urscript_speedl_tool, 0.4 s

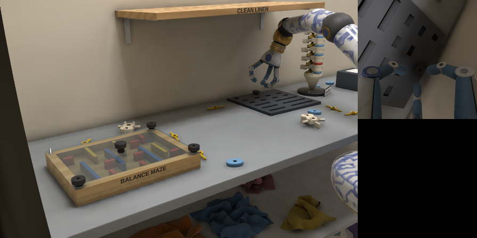R 326 377 1557, -41 91 -4, -52 -19 83, 42, tips 0 -29 132, 25 15 133, -25 15 133. Base. Camera 433, -1 32 95, 100 3 0

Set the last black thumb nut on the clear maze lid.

speedl(in_tool([-0.004, 0.028, 0.024, 0.27, -0.62, -0.30]), a=5)
rq_move(180)
set_thumb([0.000, 0.000, 0.000])
set_index([0.000, 0.000, 0.000])
set_middle([0.000, 0.000, 0.000])
set_base([0.000, 0.000, 0.000])
